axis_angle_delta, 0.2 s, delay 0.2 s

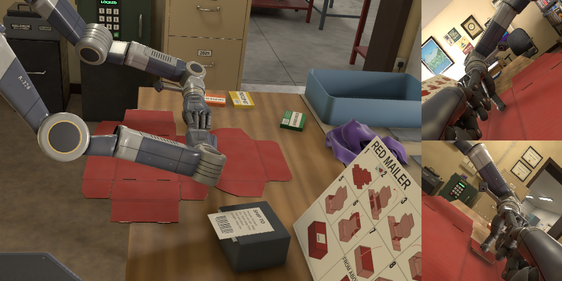R 552 -35 26, 1 57 -82, 0 82 57, 30, tips 16 16 107, 16 78 107, 6 44 74, -10 40 66, -22 39 60. L 554 36 28, 1 -55 -83, 0 83 -55, 30, tips 15 -15 107, 16 -78 107, 6 -44 74, -10 -40 66, -21 -39 60. Base. Camera 434 -1099 675, 13 86 -49, 99 -10 9

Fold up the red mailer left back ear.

right position: 0.0 -2.7 6.0; rotation: -1.00 0.03 0.00 10.6; gripper: 3.0; thumb: 0.0 0.0 -0.1; index: 0.0 0.0 0.0; middle: 0.0 0.0 -0.1; ring: 0.0 0.0 0.0; little: 0.0 0.0 0.0
left position: -0.3 -0.1 -1.0; rotation: -0.90 0.33 -0.29 1.4; gripper: 3.2; thumb: 0.0 0.3 -0.1; index: 0.0 0.0 0.0; middle: 0.0 0.0 0.1; ring: 0.0 0.0 0.1; little: 0.0 0.0 0.1
base: 0.0 0.0 0.0
